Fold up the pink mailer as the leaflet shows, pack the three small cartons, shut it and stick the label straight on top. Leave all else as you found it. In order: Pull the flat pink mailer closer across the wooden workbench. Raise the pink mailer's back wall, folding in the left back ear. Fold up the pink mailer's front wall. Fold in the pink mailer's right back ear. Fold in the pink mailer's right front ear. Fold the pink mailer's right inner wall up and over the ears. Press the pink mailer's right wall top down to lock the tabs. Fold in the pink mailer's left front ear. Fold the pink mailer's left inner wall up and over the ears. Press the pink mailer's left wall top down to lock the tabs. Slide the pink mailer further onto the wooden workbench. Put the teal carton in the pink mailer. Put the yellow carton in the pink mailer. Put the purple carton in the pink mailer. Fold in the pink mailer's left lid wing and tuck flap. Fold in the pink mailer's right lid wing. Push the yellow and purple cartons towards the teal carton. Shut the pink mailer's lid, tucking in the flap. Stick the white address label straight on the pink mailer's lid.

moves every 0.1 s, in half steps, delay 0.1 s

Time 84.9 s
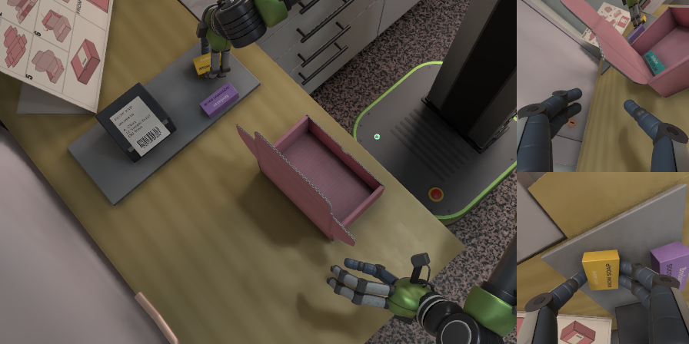C571 R449768404467594488534500406042t500470646i512529647m488529647e546701439 L517742283412521542539583540059t500539646i512463647m488462647e604687321

R525426476500490500500t500510497i500493498m500493498
R553438446500482500500
R587452412500472500500i500493498m500492498
R609462385500466500500
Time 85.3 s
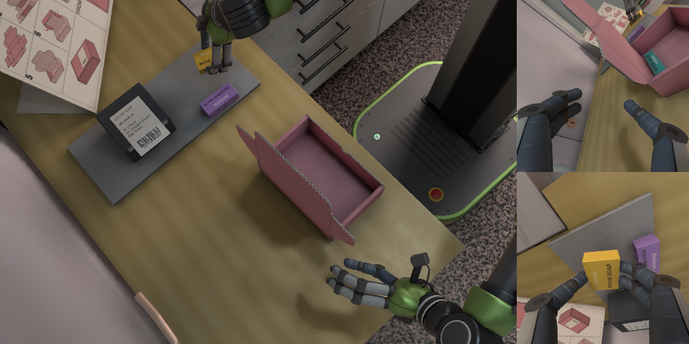C571 R451758401468594487537500407040t500471645i512529646m488529647e549701440 L517742283412521542539583540059t500539646i512463647m488462647e604687321

R621474372499464498500
R621484372499468498500
R617494378499474498500
R610498382497480499500
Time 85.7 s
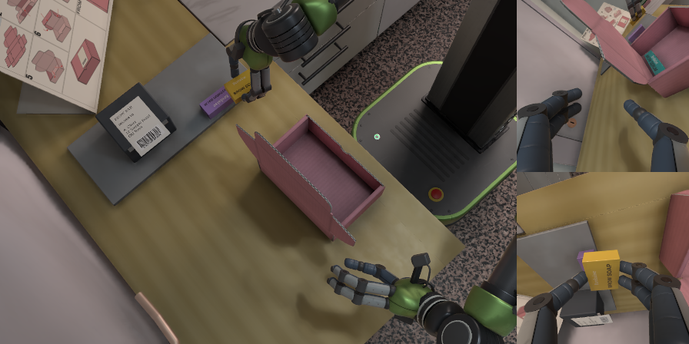C571 R473751378471594481557501418040t500471645i512529646m488528646e554702440 L517742283412521542539583540059t500539646i512463647m488462647e604687321

R605500386497484499500
R602500385497486499500
R602500385499490498500
R598498391499492498500
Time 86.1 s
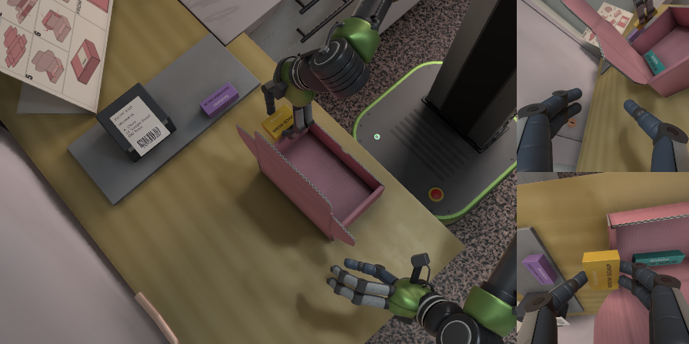C571 R492751357473594478565501424040t500471645i512529646m488528646e555701435 L517742283412521542539583540059t500539646i512463647m488462647e604687321

R568498426
R534498464
R508500493
hold
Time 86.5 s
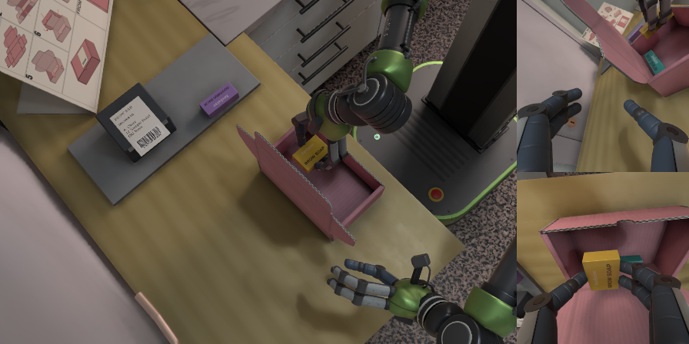C571 R505751342474594477568501427040t500471645i512529646m488528646e554699426 L517742283412521542539583540059t500539646i512463647m488462647e604687321

hold
hold
hold
hold
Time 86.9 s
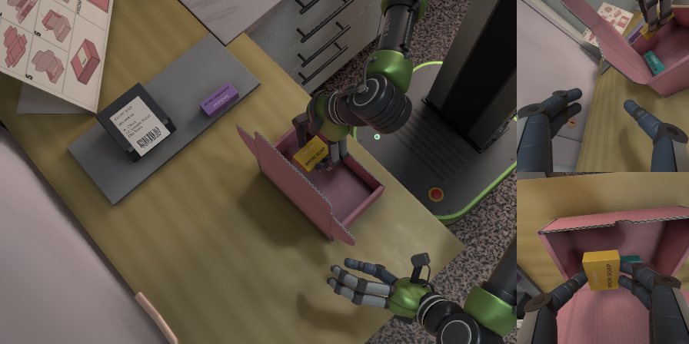C571 R505751342475594477568500427040t500471645i512529646m488528646e554699426 L517742283412521542539583540059t500539646i512463647m488462647e604687321

R499498503
hold
hold
hold
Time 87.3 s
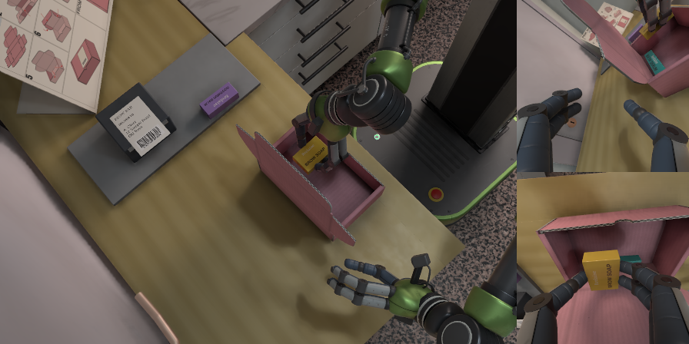C571 R505751342475594477568500427040t500471645i512529646m488528646e554699426 L517742283412521542539583540059t500539646i512463647m488462647e604687321

hold
R501532504
R501564504
R501586504
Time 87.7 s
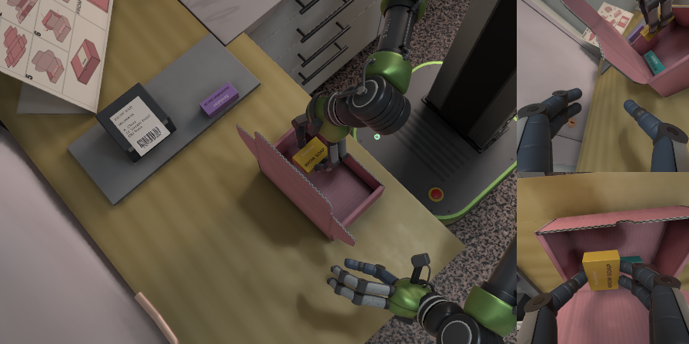C571 R505754342475594477568500427040t500471645i512529646m488528646e554699426 L517742283412521542539583540059t500539646i512463647m488462647e604687321

R501586502
R501570502
R501550504
R501524504
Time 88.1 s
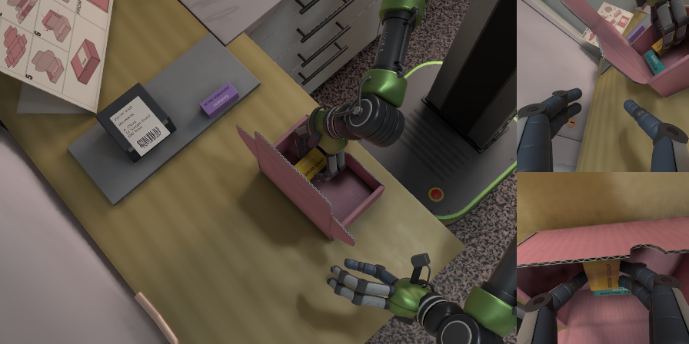C571 R505769342475594477568500427040t500471645i512529646m488528646e554699424 L517742283412521542539583540059t500539646i512463647m488462647e604687321

hold
hold
R501502502
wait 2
R501498504t500507499i500495499m500495499
